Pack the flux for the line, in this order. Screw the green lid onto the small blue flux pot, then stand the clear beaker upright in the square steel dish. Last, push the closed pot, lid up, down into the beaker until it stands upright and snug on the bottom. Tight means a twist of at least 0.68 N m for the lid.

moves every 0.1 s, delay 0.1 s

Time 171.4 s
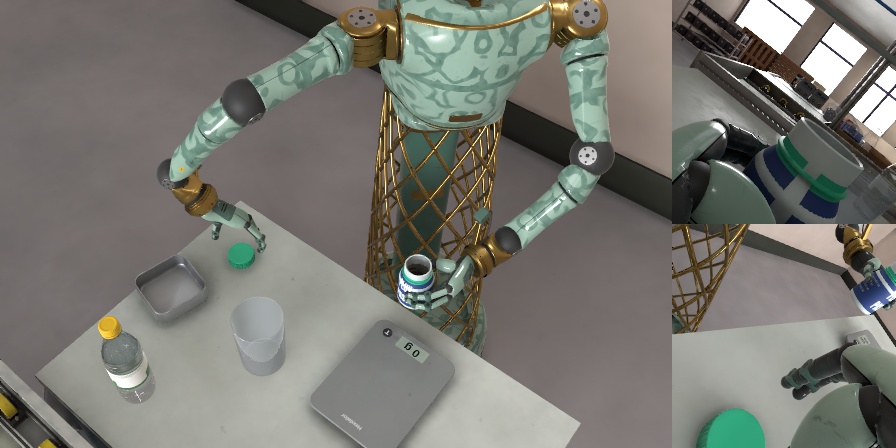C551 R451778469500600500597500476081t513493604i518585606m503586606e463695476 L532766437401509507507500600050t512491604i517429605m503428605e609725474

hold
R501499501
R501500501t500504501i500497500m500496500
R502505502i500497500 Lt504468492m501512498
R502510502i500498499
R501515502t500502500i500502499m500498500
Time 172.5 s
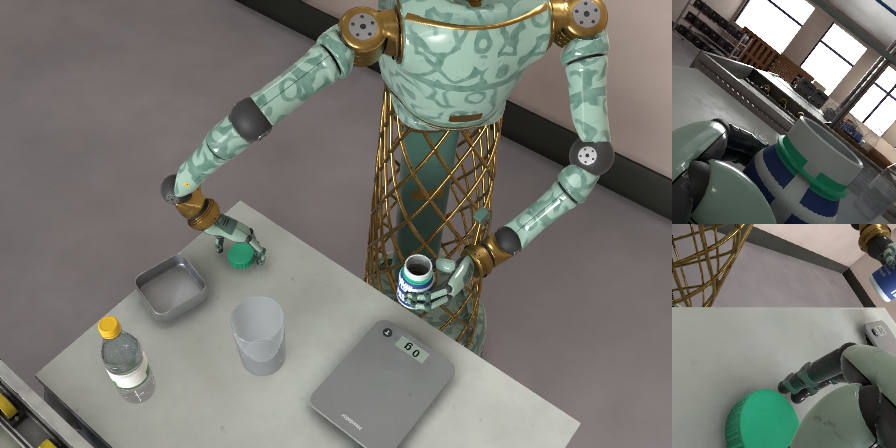C551 R451790469500600500597500476071t513498605i517583606m503581605e465709480 L531766437401509507507500600050t513491604i518428605m504428605e609725474

Rt500499499i500500499
Rt500499500
Ri500499499
hold
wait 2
R503498501
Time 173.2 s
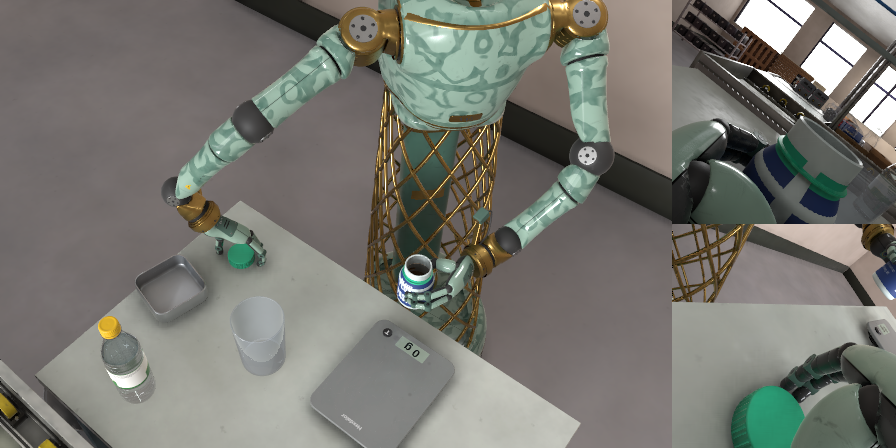C551 R451790470500600500597500476072t513497604i517582605m503582605e465710480 L532766437401509507507500600050t513491604i518428605m504428605e609725474

R504497501
hold
hold
Rt500502500i500497500m500497500
Rt500505500i500494500m500494500
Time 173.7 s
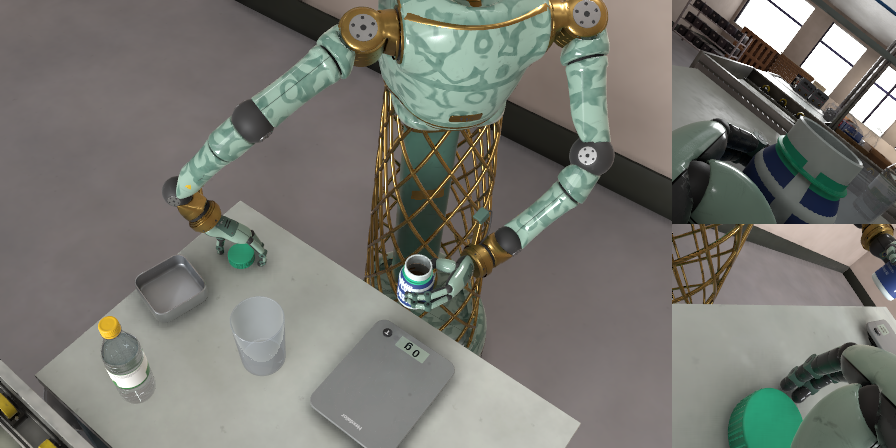C551 R451790469500600500597500476071t513497604i517581605m503581605e465709480 L532766437401509507507500600050t513491604i518428605m504428605e609725474

Rt500505500i500494500
Rt500505500i500494500m500494500
Rt500505500i500494500m500495500
Rt500505500i500494500m500495500
Rt500505500i500494500m500495500
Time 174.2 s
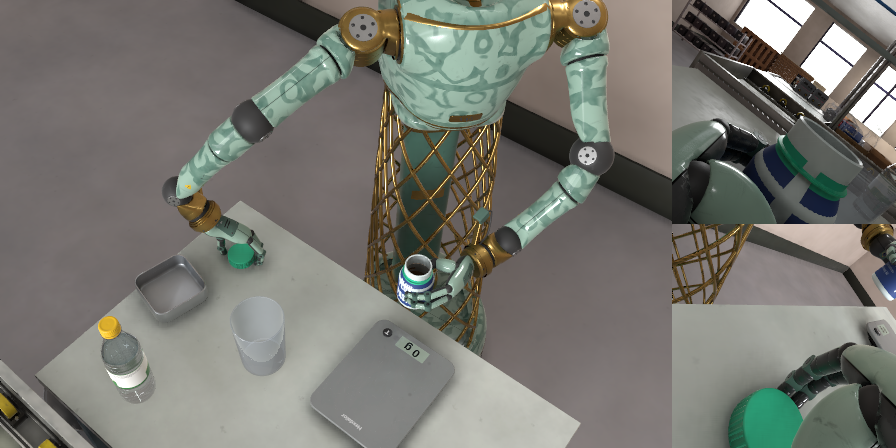C551 R451790469500600500597500476056t513504604i517572605m503573605e465709480 L532766437401509507507500600050t513491604i518428605m504428605e609725474

Rt500505500i500494500m500495500
Rt500505500i500495500m500495500
Rt500499500i501500500m500495500
Ri500501500m500496500
Rt500509500i500494500m500499500
Rt501523497i499486498m500496499
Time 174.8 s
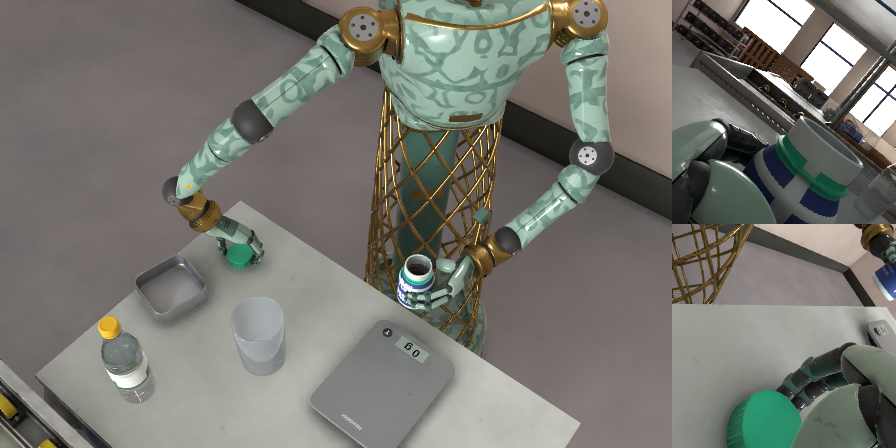C551 R451790469500600500597500476050t513505604i518569605m503566605e465709480 L532766437401509507507500600050t513491604i518428605m504428605e609725474

Rt502534493i499480496m500492498
Ri499480496m500490498
Rt503533492i500478495m500488497
hold
hold
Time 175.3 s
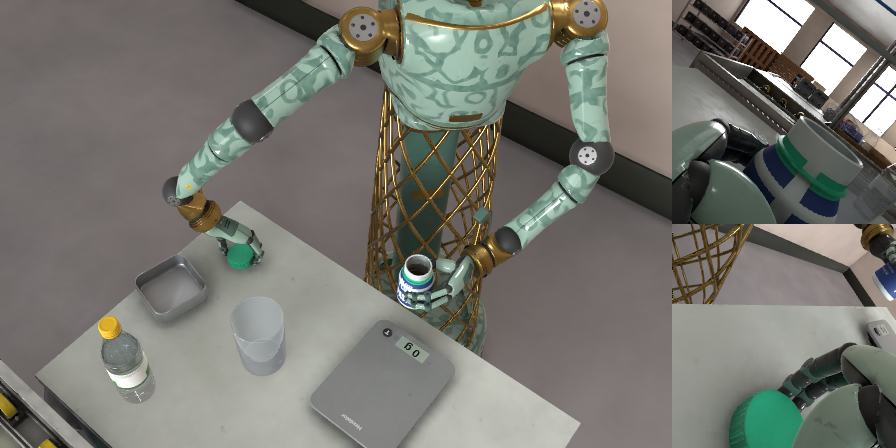C551 R451790469500600500597500476045t513509605i518567605m503567605e465709480 L532766437401509507507500600050t513491604i518428605m504428605e609725474

hold
R503491501500499500500
R506483500500497500500
R514476498500493500500 L502501502
R523471496500490500500 L504502503
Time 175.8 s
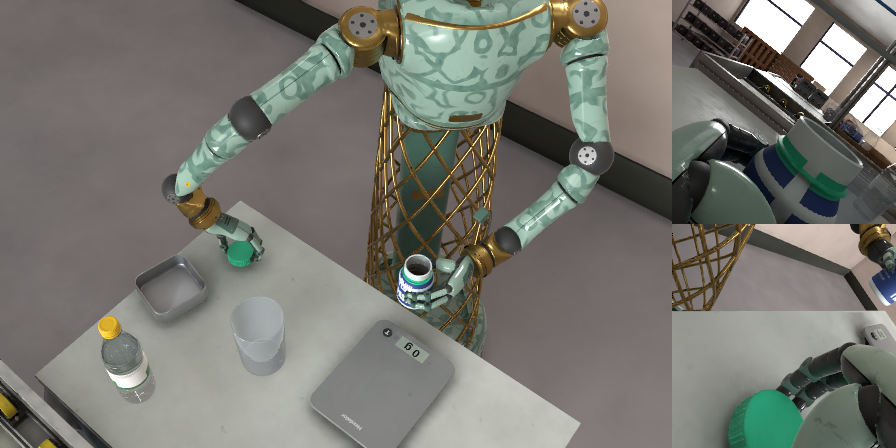C551 R452786469500600500598500479045t513509605i519567605m503567605e465700475 L531766437401509507507500600050t513491604i518428605m504428605e609725474

R532470492500486500500 L507505505
R540472489500483500500 L510509508499500500500
R544475489500483500500 L512511509
R544477489500482499500 L512512509499500499500
R544479489500482499500 L511512509
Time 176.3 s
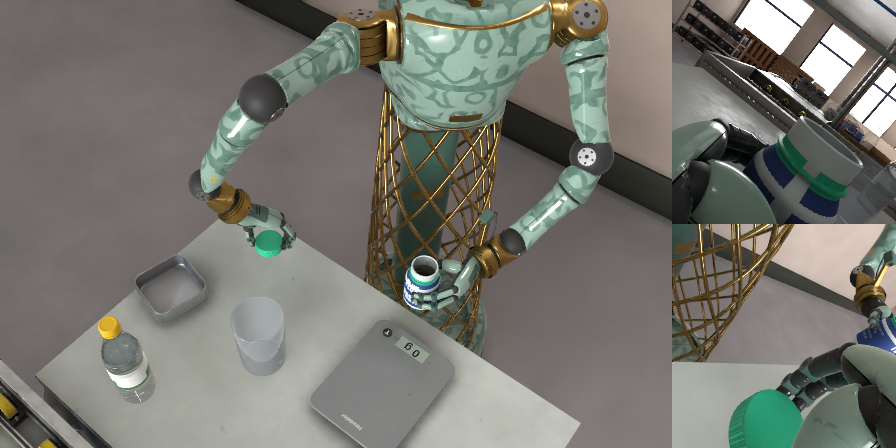C551 R471771463499600500600501508045t513509605i519567605m503567605e477679462 L536771439401509507507501600050t513491604i518428605m504428605e610728477

R545480489500482499500 L511510509499500500500
R545481489500482499500 L509508507499500500500
R545481489500483499500 L506505505
R545482489500483499500
R545483489500482499500 L501500502
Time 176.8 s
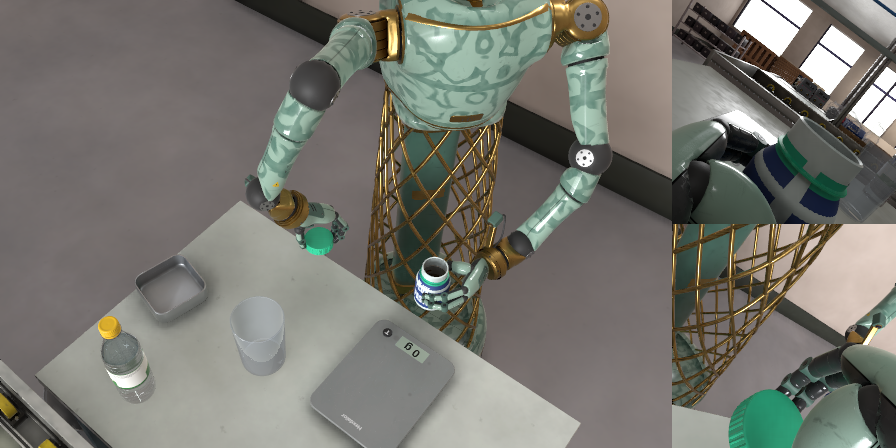C551 R496760456499600500591501542045t513509605i519567605m503567605e499667456 L540776442401509507507502600050t513491604i518428605m504428605e610730479

R546484489500482499500e537491499
R546486488500482499500e535494501
R547490487500483499500e535500502
R547493488500483499500e534506502
R547496488500483499500e531511501
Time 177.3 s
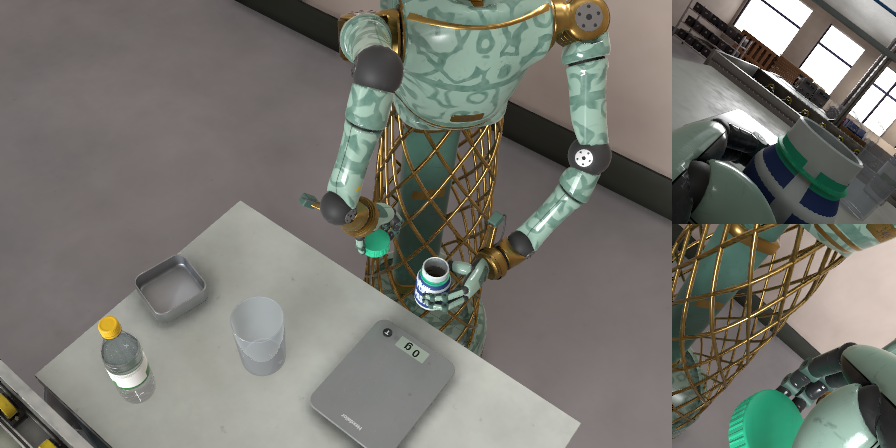C551 R518753449499600500574500568045t513509605i519567605m503567605e516664456 L540776443401509507507502600050t513491604i518428605m504428605e610730479

R546500488500483499500e525515500
R539505490499486499500e519519498
R530508492499489499500e513521497
R518509496500493499500e508519497
R507508499
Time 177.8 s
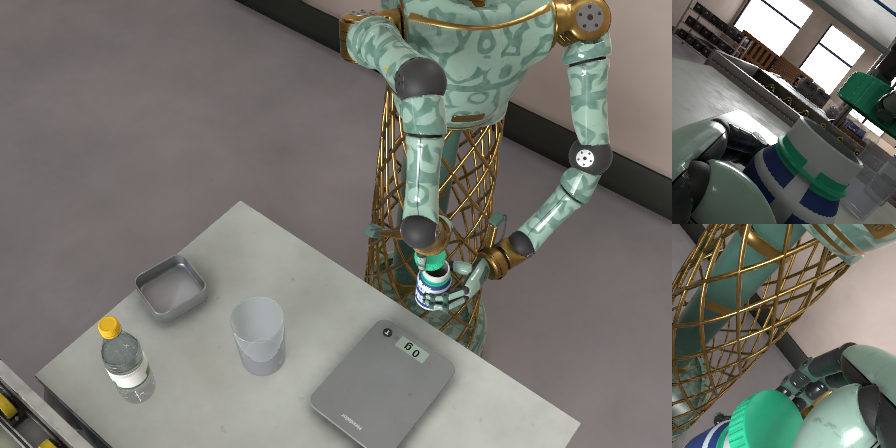C551 R542755442500600500549500587045t513509605i519567605m503567605e530672457 L541776442401509507507502600050t513491604i518428605m504428605e610730479

hold
R499501501499500500500
hold
hold
hold
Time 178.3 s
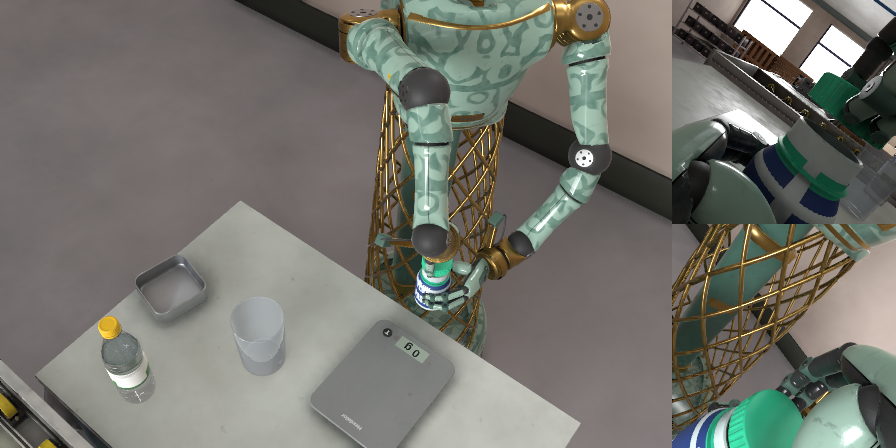C551 R543756441500600500548500587045t513509605i519567605m503567605e531673456 L541776443401509507507502600050t513491604i518428605m504428605e610730480

hold
R499500502
R498501502 L499498501
hold
L500499501
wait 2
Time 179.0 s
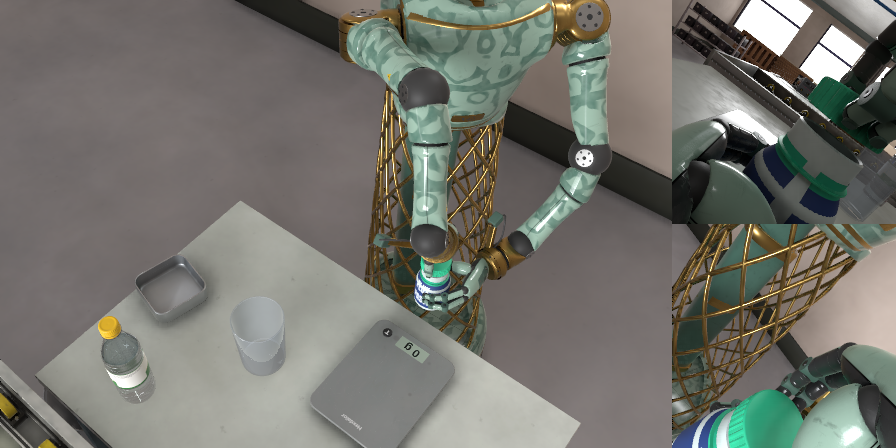C551 R542757441500600500549500587045t513509605i519567605m503567605e531673456 L540775442401509507507502600050t513491604i518428605m504428605e610730479

R500502502
R500505503
R500507503
R501507503
R500508503
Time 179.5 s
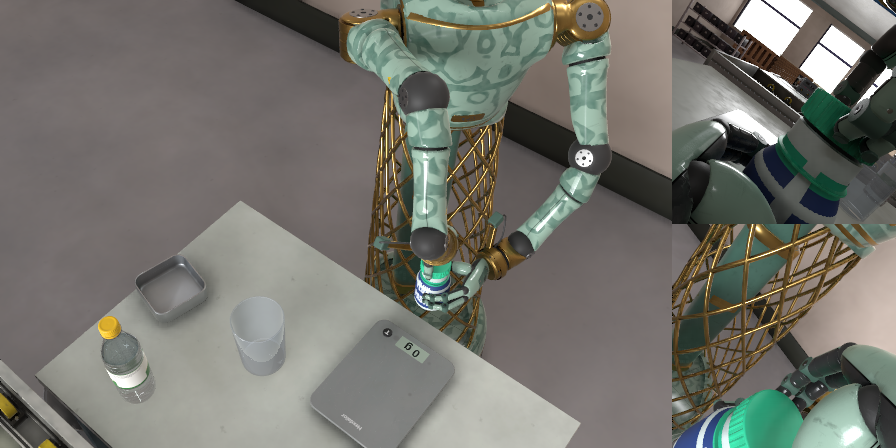C551 R543760442500600500549500587045t513509605i519567605m503567605e531675456 L540776442401509507507502600050t513491604i518428605m504428605e610730479

R500509502
R499509502
R499508501i498478495m502488498
R499506501
Lt510469493m500515498
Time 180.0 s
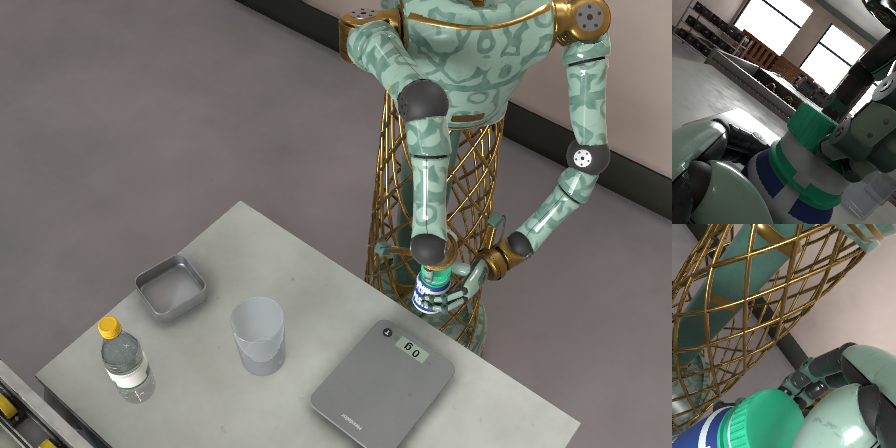C551 R543762442500600501549499587045t513510605i518567605m503567605e531678455 L540776442401509507507502600050t507490604i517428605m504426605e609730480

R498504500
Lt512469493
hold
R498503501
R498499501 Lt512469492
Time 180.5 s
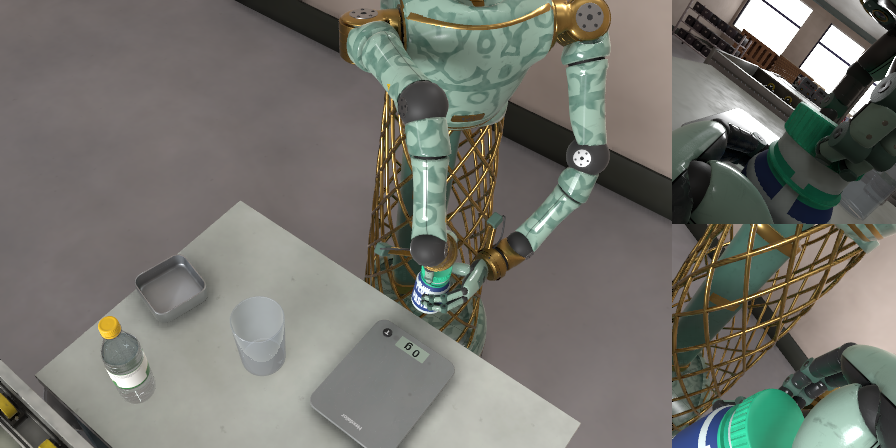C551 R543762442501600501549499587045t513510605i517567605m504567605e530678455 L540776442401509507507502600050t508490604i517428605m503427606e609730480

R498496501
R498494501
R498493501
R499495502
L500499501500500499500t503468492m500512498
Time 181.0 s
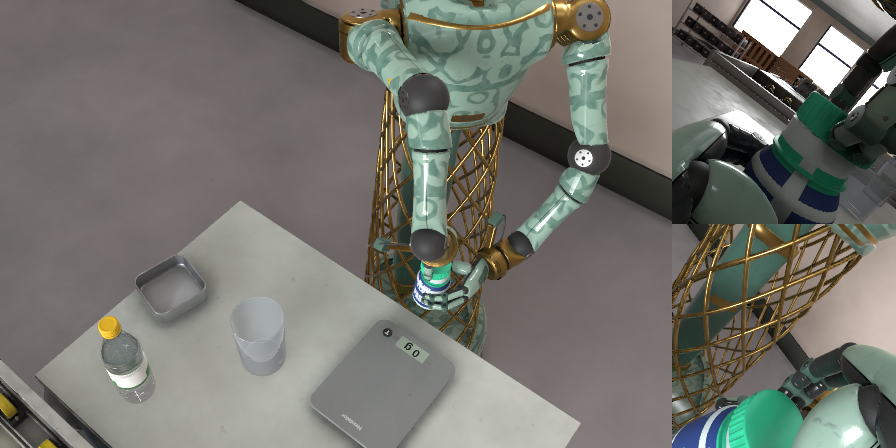C551 R542759442500600500549500587045t513510605i517567605m504567605e531676456 L540776442401509507507502600050t518491604i517428605m503429606e609730480

hold
hold
R500494502 Lt499468492m500511498
R500489502
R500492502
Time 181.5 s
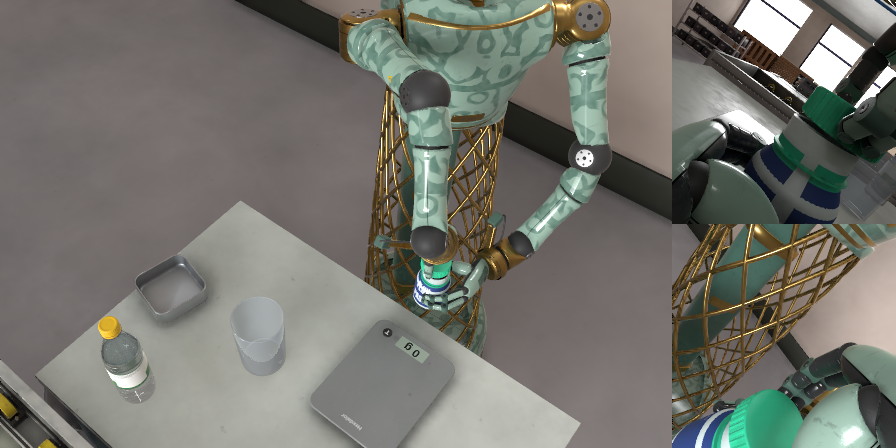C551 R543757442500600500549500587045t513510605i517567605m504567605e531673456 L540776442401510507507502600050t517490604i517428605m503429606e610730479

R500497502
Lt500469492
hold
Lt499469493
R500501502 L500499502498500499500
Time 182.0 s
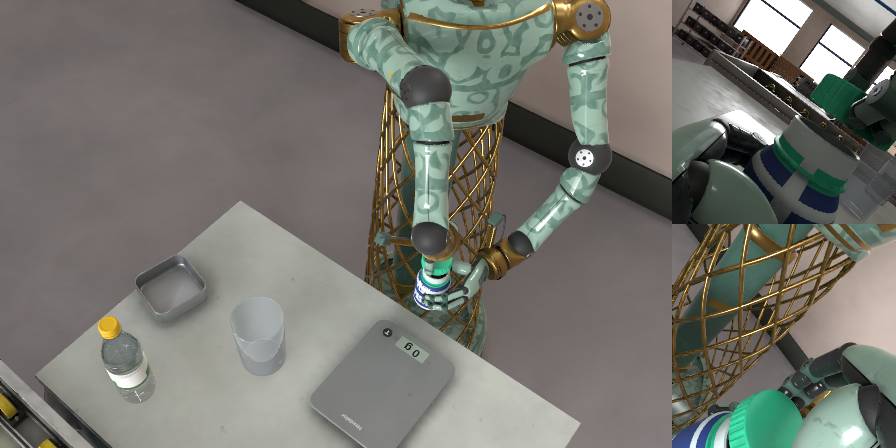C551 R543756442500600500548500587045t513510605i517567605m504567605e531673457 L540776442401510507507502600050t515490604i517428605m503429606e610730479

R500502502 L500499502496500498500
R500502501 L501499502496500498500
R499502501 L501499501496500498500
hold
R500501502 L500499502499500499500
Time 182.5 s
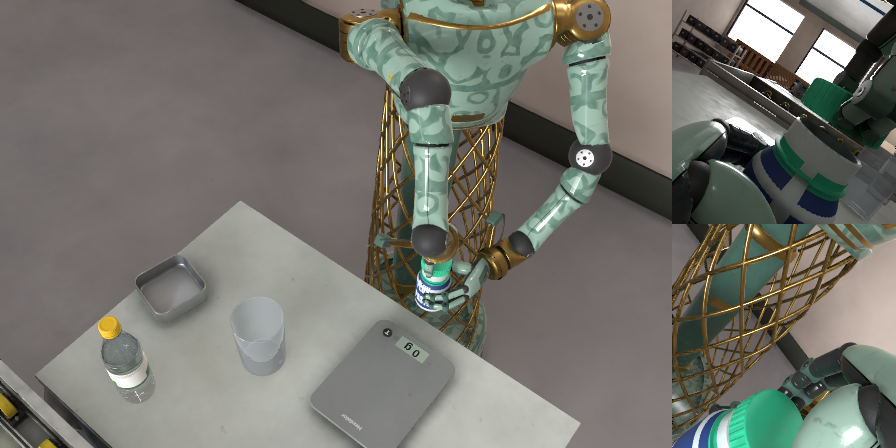C551 R542757442500600500549500587045t513510605i517567605m504567605e531674456 L541776442401513506507508599050t513491604i517429605m503429606e610730479

hold
L500498501
hold
hold
R500500502 L500499502501500500500
R500502502 L500499502503500500500
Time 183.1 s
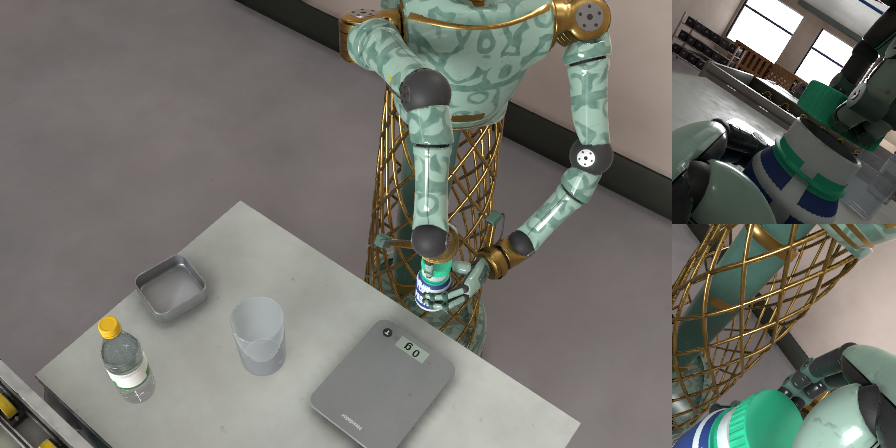C551 R543758442500600500549500587045t513510605i517567605m504567605e531674456 L541776442401514506507508599050t513491604i517429605m503429606e610729479

R500503503 L500499501503500501500t501468492m501512498
R500502503 L500500501503500501500
R500501502
L500499502
hold
